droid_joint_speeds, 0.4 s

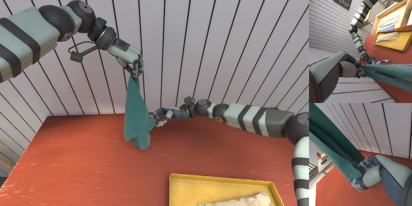R joints 102 36 51 84 -13 -37 2, 535 -27 1077, -51 81 -28, 86 45 -25, 39, tips 12 14 105, 17 65 105, 3 65 105, -10 65 102. L joints 134 17 51 61 7 -74 -97, 550 34 1290, 20 -19 -96, 36 93 -11, 0, tips 11 -39 104, 18 -40 105, 3 -42 106, -11 -38 102. Torso joints 801. Base. Head -3 42. Camera 140 -5 1540, 74 -4 -67, -5 -100 0

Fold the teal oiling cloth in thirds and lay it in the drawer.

[0.00, -0.03, 0.00, 0.09, 0.00, 0.11, -0.01, 0.52, 0.000, 0.000, 0.000, 0.000, 0.000, 0.000, 0.000, 0.000, 0.000, 0.000, 0.000, 0.000, 0.00, 0.00, 0.00, 0.00, 0.00, 0.00, 0.00, 1.00, 0.000, 0.000, 0.000, 0.000, 0.000, 0.000, 0.000, 0.000, 0.000, 0.000, 0.000, 0.000, 0.000, 0.000, 0.000, 0.000, 0.00, 0.00]
